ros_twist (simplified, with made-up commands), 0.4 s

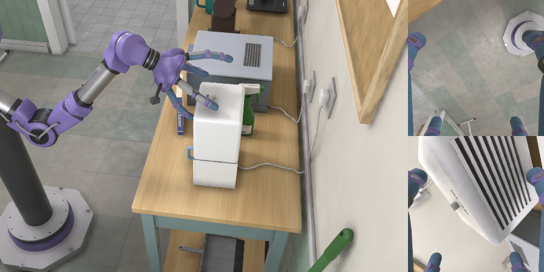R 827 -387 302, 84 -15 -52, 5 98 -21, 195, tips 0 -108 179, 110 0 179, 0 108 179, -110 0 179. L 444 406 301, 0 0 -100, 0 -100 0, 195, tips 0 110 179, 110 0 179, 0 -110 179, -110 0 179. Camera 646 -1338 1074, 12 69 -71, 99 -16 2

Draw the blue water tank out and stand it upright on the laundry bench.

right_twist: {linear: {x: -0.021, y: 0.005, z: 0.005}, angular: {x: 0.00, y: 0.00, z: 0.00}}
right_gripper: {position: 0.175}
right_thumb: {thumb_x: 0.000, thumb_y: 0.033, thumb_z: 0.000}
right_index: {index_x: -0.031, index_y: 0.000, index_z: 0.000}
right_middle: {middle_x: 0.000, middle_y: -0.031, middle_z: 0.000}
right_ring: {ring_x: 0.032, ring_y: 0.000, ring_z: 0.000}
left_twist: {linear: {x: 0.000, y: 0.000, z: 0.000}, angular: {x: 0.00, y: 0.00, z: 0.00}}
left_gripper: {position: 0.195}
left_thumb: {thumb_x: 0.000, thumb_y: 0.000, thumb_z: 0.000}
left_index: {index_x: 0.000, index_y: 0.000, index_z: 0.000}
left_middle: {middle_x: 0.000, middle_y: 0.000, middle_z: 0.000}
left_ring: {ring_x: 0.000, ring_y: 0.000, ring_z: 0.000}
